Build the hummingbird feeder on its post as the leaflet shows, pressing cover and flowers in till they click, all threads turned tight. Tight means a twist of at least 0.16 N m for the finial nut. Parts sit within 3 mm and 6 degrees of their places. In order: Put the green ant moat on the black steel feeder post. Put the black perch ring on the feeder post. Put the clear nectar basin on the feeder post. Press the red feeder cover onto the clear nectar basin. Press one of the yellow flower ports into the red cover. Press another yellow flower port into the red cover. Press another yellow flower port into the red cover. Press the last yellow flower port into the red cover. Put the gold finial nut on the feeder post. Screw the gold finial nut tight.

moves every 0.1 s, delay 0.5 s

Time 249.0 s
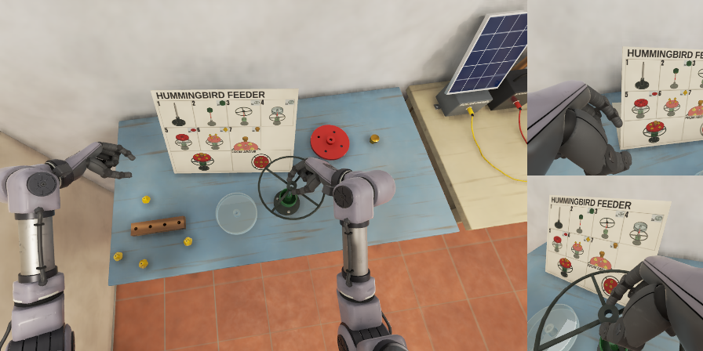C568 R520666312443580481480509598012t516527625i522563626m505545563r488543556l472540551e550651220 L408656322563578500515489402020t515478624i523429625m505456575r489460566l473462560e400634219

R501512501501496500500
R500516501
R500524500500500500500
R500530500
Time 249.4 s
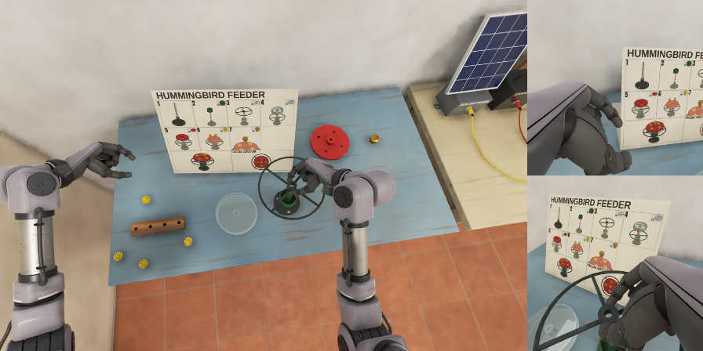C568 R520667312443580481480509597012t516527624i522564626m505544564r488542557l472540552e550651220 L408656322563578500515489402020t515478624i523429625m505456575r489460566l473462560e400634219

R500530499l500500501
R500526500t501510498i499490497m500501499r500500499l500501500
R500518500t502512497i499488496
R501511500t501510498i499490497r500501499l500501499
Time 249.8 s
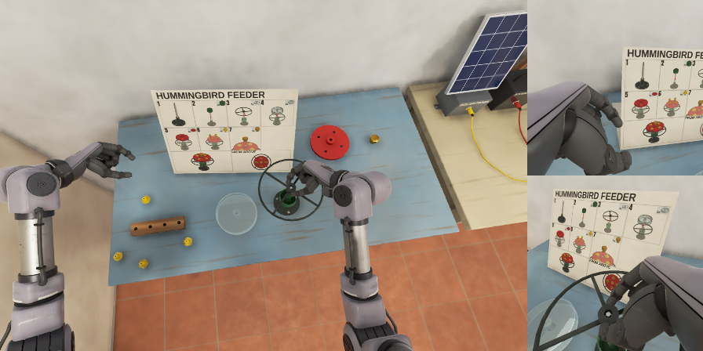C568 R520673312444580479475508597012t516527624i522564626m505544565r488542558l472539552e553651220 L408656322563578500515489402020t515478624i523429625m505456575r489460566l473462560e400634219

R500506500t501508499i499492498
R500502500l500499500
Rm500499501r500499501
Rt502510498i499491497
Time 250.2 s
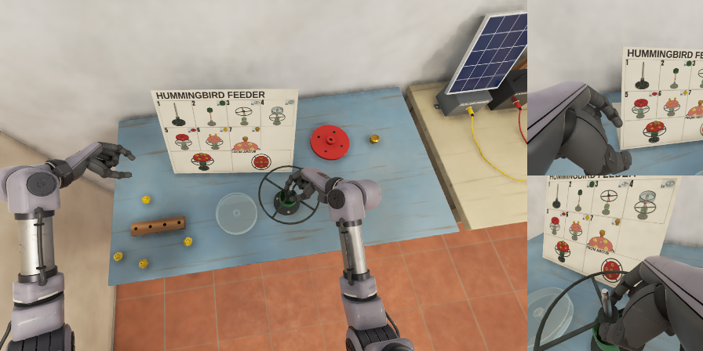C568 R520685312444580479475508596012t516527624i522564626m505545564r488542557l472540552e555651218 L408656322563578500515489402020t515478624i523429625m505456575r489460566l473462560e400634219

Rt501508498i499493498m500499500r500499500
Rt501503499i500497499m500501499r500501499
R500499500t500499500i500501500
hold
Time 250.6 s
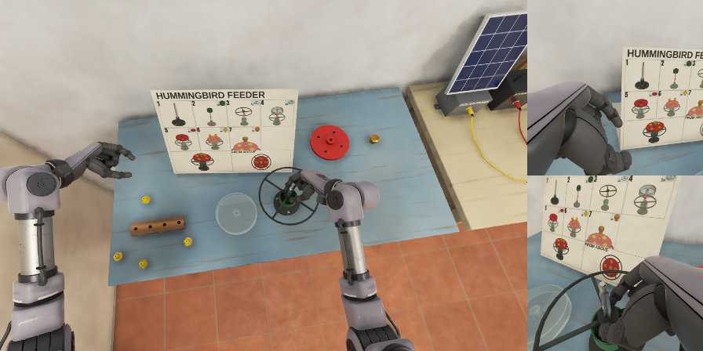C568 R520687312444580479475508597012t516527625i522563626m505544565r488542557l472539552e555651218 L408656322563578500515489402020t515478624i523429625m505456575r489460566l473462560e400634219

Rt500499500i500501500
Rt500499500i500501500
R500499500t500497500i500503500
R502494501t500494500i501507500m500499503r500499503l500499502
R506486503t500492500i501509500m500499507r500499505l500499504
R516477507t499491500i501510500m500498508r500499505l500499505
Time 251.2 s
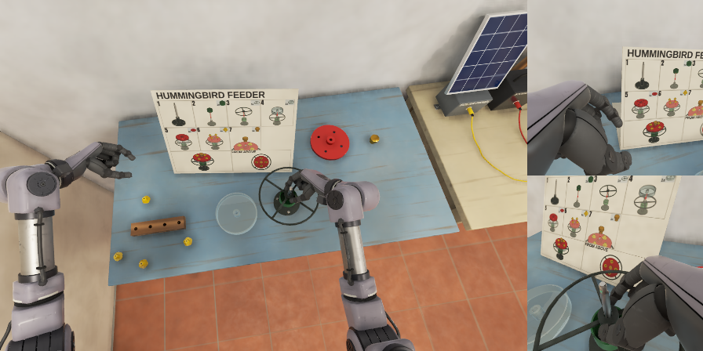C568 R520687312444580479475508597015t516525625i522565626m505545564r488543556l472539552e555651218 L408656322563578500515489402020t515478624i523429625m505456575r489460566l473462560e400634219

R525471512500501500500i501507500m500500506r500499505l500499505
R534472518499502500500t499497500m500500504r500499504
R539475523499502501500r500498504l500500502
R541478526499502501500l500500501
R542479526499503501500m500500501
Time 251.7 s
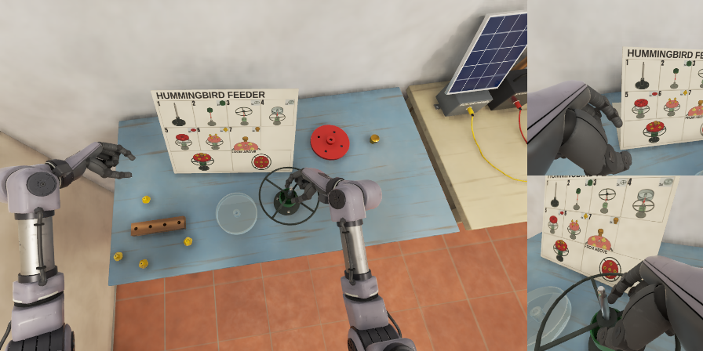C568 R521684313444580479476508597023t516520625i523571626m505544567r488542559l473538554e556651219 L408656322563578500515489402020t515478624i523429625m505456575r489460566l473462560e400634219

R541480525499503501500
R541480525499503500500
R540480525500503500500
R538480524500503501500
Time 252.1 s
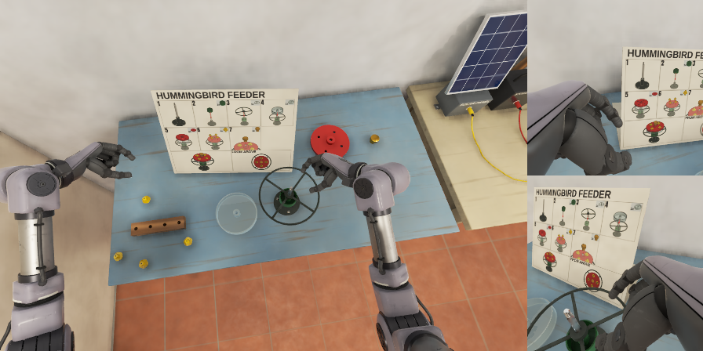C568 R537671322443580480478509597032t515514625i523578626m505544574r489540565l473538559e580648230 L408656322563578500515489402020t515478624i523429625m505456575r489460566l473462560e400634219

R532483520499503501500
R523488515
R512494508500501500500
hold
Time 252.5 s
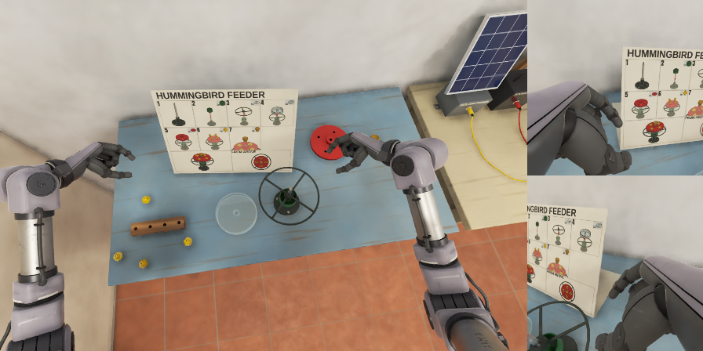C568 R555662333442579481482510598032t515514625i523578626m505544574r489540566l473538559e600638239 L408656322563578500515489402020t515478624i523429625m505456575r489460566l473462560e400634219

hold
hold
R500500500
B500494498
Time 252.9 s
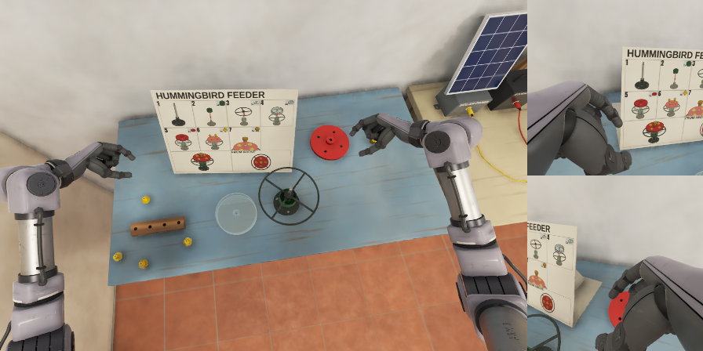C568 R567656340440578482485511598032t515514625i523578626m505544574r489540566l473538559e607632244 L408656322563578500515489402020t515478624i523429625m505456575r489460566l473462560e400634219

B500484494
B499472489
B499462485
B499452482
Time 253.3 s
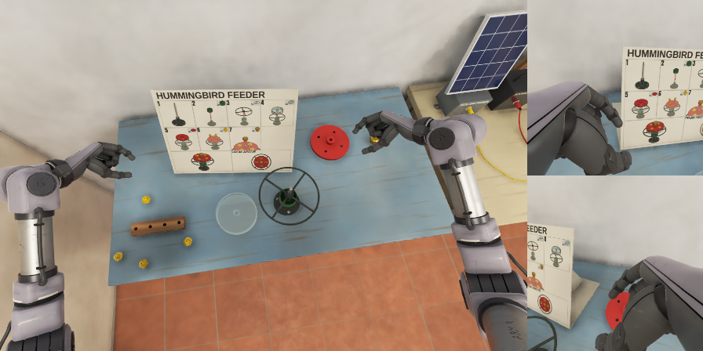C568 R568656341440578482486511598032t515514625i523578626m505544574r489540566l473538559e607631245 L408656322563578500515489402020t515478624i523429625m505456575r489460566l473462560e400634219

B498445479
B498439476
B498437476
B498434475
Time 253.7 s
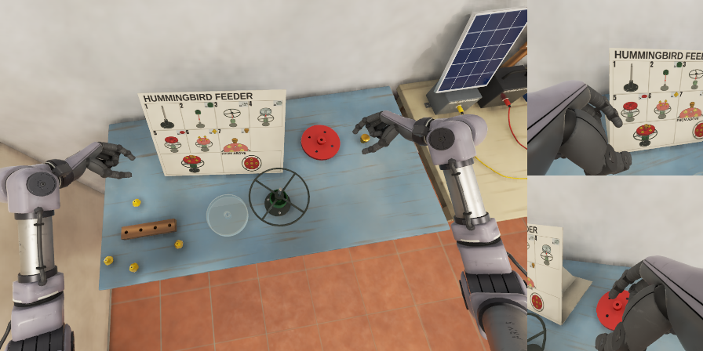C569 R575657334440578483487511599032t515514625i523578626m505544574r489540566l473538559e614632238 L416657318563578499513489402020t515478624i523429625m505456575r489460566l473462560e406635215

B498435475
B498438475
B498442477
B498448480
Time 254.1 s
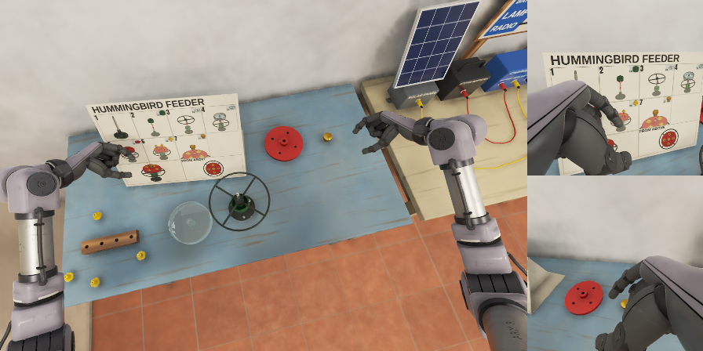C569 R570659339440578483487511599032t515514625i523578626m505544574r489540566l473538559e604634243 L410659322563578500513489402020t515478624i523429625m505456575r489460566l473462560e396638218

B498458484
B499467487
B500476491
B500488495
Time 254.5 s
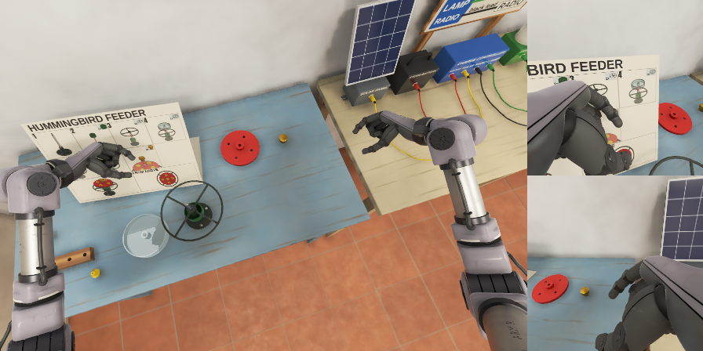C569 R573656337440578484487511599032t515514625i523578626m505544574r489540566l473538559e607631240 L413656320563578499513489401020t515478624i523429625m505456575r489460566l473462560e399634217

hold
hold
hold
hold
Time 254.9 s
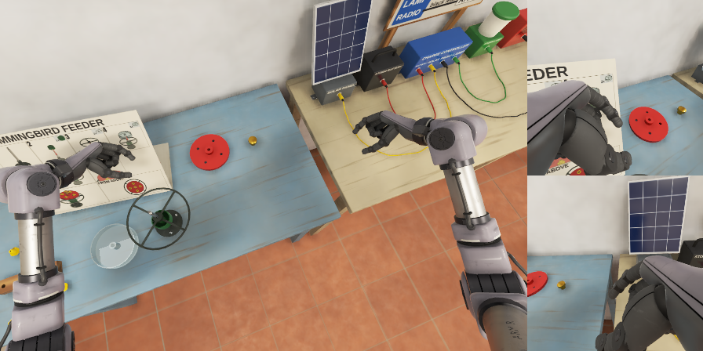C569 R579658338440578483486511598032t515514625i523578626m505544574r489540566l473538559e618633242 L419658319563578500514489402020t515478624i523429625m505456575r489460566l473462560e410636217

hold
hold
L494505491500496501500t500502500i500498500
L489511481499491502500t500504500i500496500
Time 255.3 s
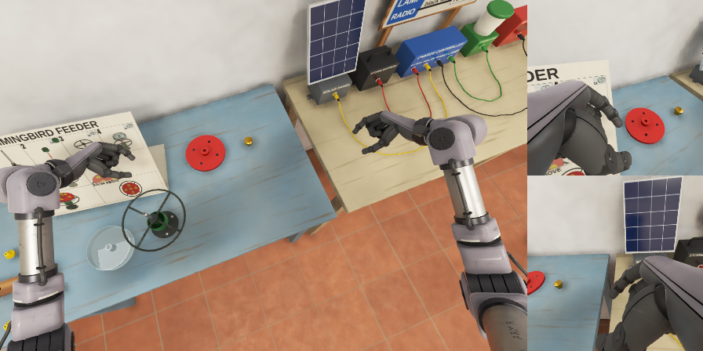C569 R566657337440578482484511598032t515514625i523578626m505544574r489540566l473538559e607632241 L407657316563578501516489402020t515478624i523429625m505456575r489460566l473462560e400635213

L484516472498487503500
L481518468499484503500
L480520465499483503500
L479521464498483503500
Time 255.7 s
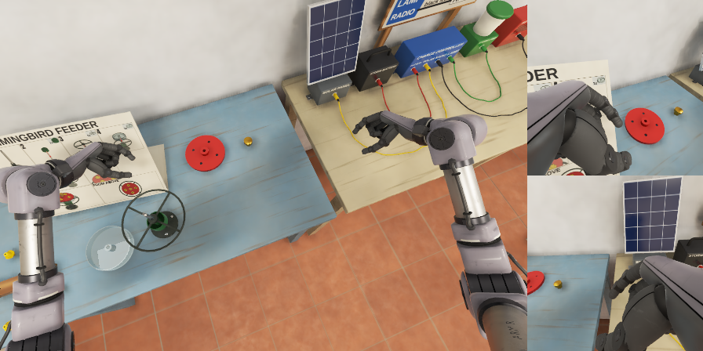C569 R567656337440578482484511598032t515514625i523578626m505544574r489540566l473538559e607632241 L406657315562578503518489402020t515478624i523429625m505456575r489460566l473462560e399635211

L480520465498483503500
L480520465499483503500
L480520464499483503500
L480520466498483504500
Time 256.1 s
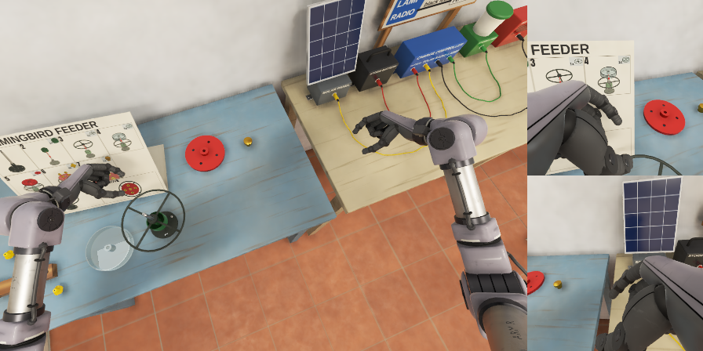C569 R567656337440578482484511598032t515514625i523578626m505544574r489540566l473538559e607632241 L399664303558581513538488408025t515481624i523425625m505456575r489460566l473462560e395633196

L480521466498483504500
L480521466498483503500
L480521465498483503500
L480520466499483503500
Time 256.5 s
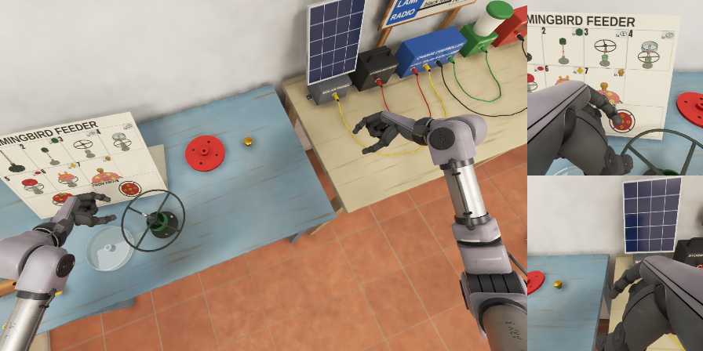C569 R567657337440578482484511598032t515514625i523578626m505544574r489540566l473538559e607632241 L389674286548584526563488423026t515481624i523425625m505456575r489460566l473462560e389623172

L481524467499483504500
L484526472498484503500
L493525487499490502500
L501523501500496501500
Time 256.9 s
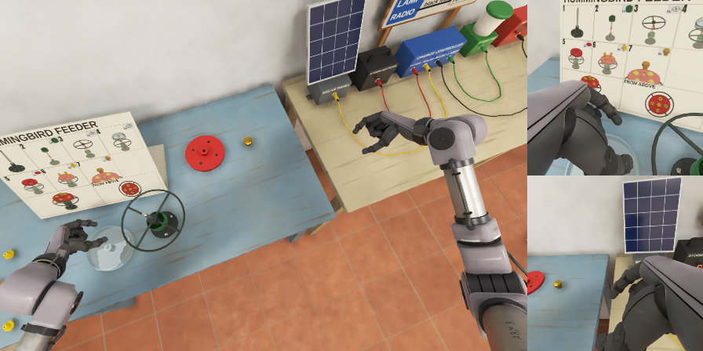C569 R567657337440578482484511598032t515514625i523578626m505544574r489540566l473538559e607632241 L380683271535587534581490442026t515481624i523425625m505456575r489460566l473462560e390618161

L504514506
hold
hold
L499500499
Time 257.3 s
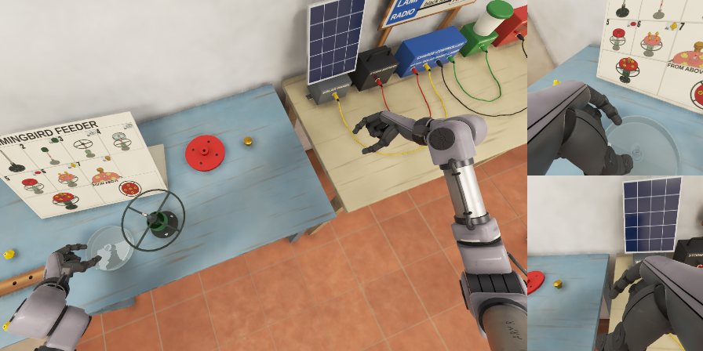C569 R567657337440578482484511598032t515514625i523578626m505544574r489540566l473538559e607632241 L373692260525589538591492460026t515481624i523425625m505456575r489460566l473462560e394619155

L500502500t500497500i500501500
L501508503t500496500i499504500
L503514506
L505517508t501494499i500504499m500500499
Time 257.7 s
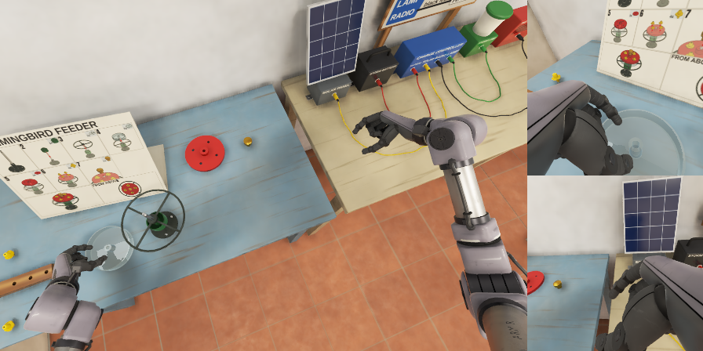C569 R567657337440578482484511598032t515514625i523578626m505544574r489540566l473538559e607632241 L374697261523589539592493461026t515481624i523425625m505456575r489460566l473462560e402627157

L505517507t501484497i499513497m500500497r500500497l500500498
L504514506t500498500i500502500m500500499r500500499l500500499
L503511505t500493499i499508499m500500499r500500498l500500499
L501506503t500510502i501494502m500500502r500500502l500500501
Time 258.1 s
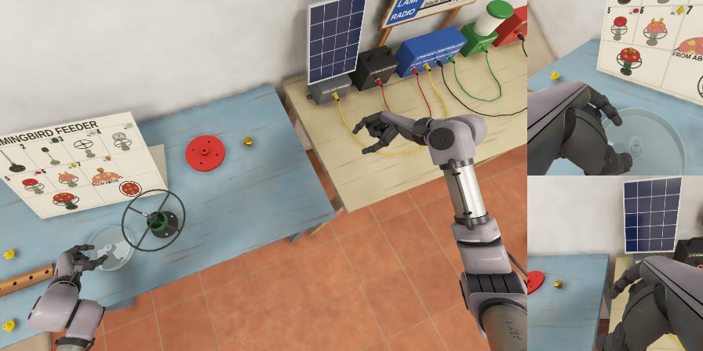C569 R567657337440578482484511598032t515514625i523578626m505544574r489540566l473538559e607632241 L374701263523589539592493461021t515478624i523428625m505456575r489460566l473462560e406630159

Lt500507501
Lt500508501i501493501
Lt500503500i500497500
Lt500496500i500502500
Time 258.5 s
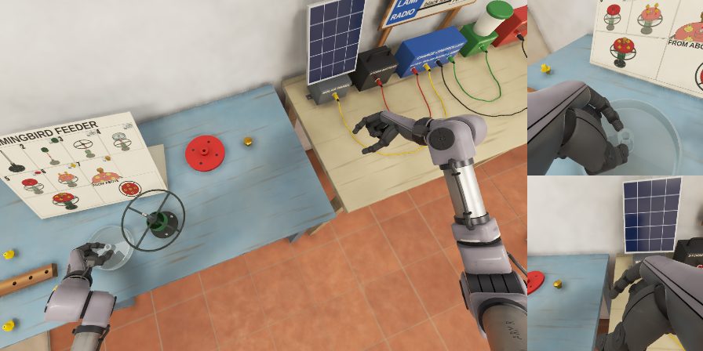C569 R567657337440578482484511598032t515514625i523578626m505544574r489540566l473538559e607632241 L376707265524589539592493461010t515471624i522435625m505456573r489460565l473462558e412636163

Lt500493500i500504500
Li500504500
Lt500495500i500505500
Lt500496500i500505500
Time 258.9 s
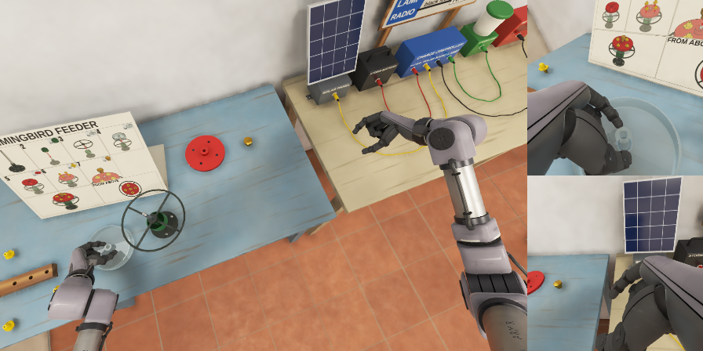C569 R567657337440578482484511598032t515514625i523578626m505544574r489540566l473538559e607632241 L376707266523589539592493461020t515478624i523430625m505456575r489460566l473462559e412637163

Lt500496500i500505500
Lt500501500i500505500
Lt500496499i500503499
Lt501490497i499508497m500500497r500500498l500500499
Lt501484495i499512495r500500497l500500497
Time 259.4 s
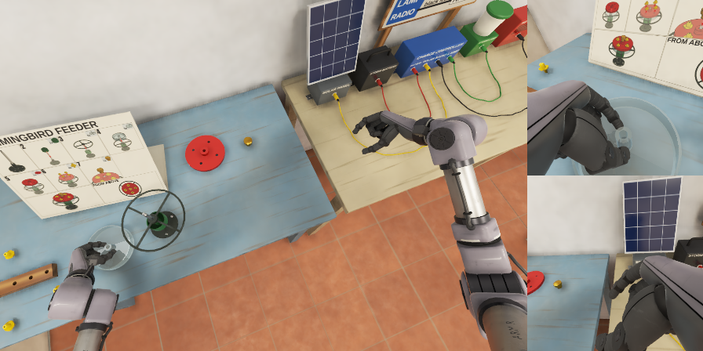C569 R567657337440578482484511598032t515514625i523578626m505544574r489540566l473538559e607632241 L376707266523589539592493461010t515471625i522435626m505456575r489460566l473462559e412637163

L500498500t502485495i499513495m500500497
L500486500m500500497r500500497
L500472500m500500497r500500497l500500498
L499462500i499513496m500500497l500500498
L500457501m500500497r500500497l500500498
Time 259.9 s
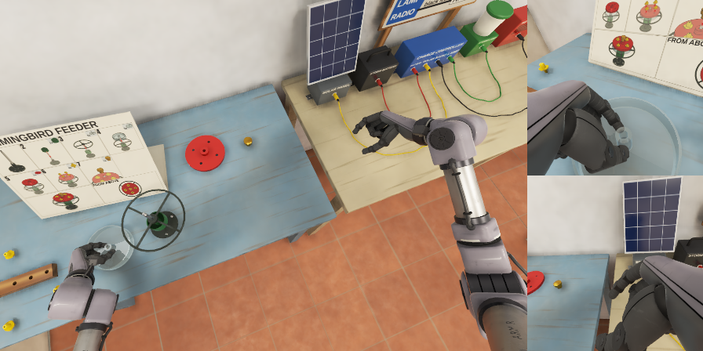C569 R567657337440578482484511598032t515514625i523578626m505544574r489540566l473538559e607632241 L376707266523589539592493461007t515469624i522438625m505456573r489460565l473462559e412637163

L501454501m500500497l500499498
L504454502i499513495m500500497r500499497l500499498
L513455507
L522457512t504488497m500500497r500499498l500499498
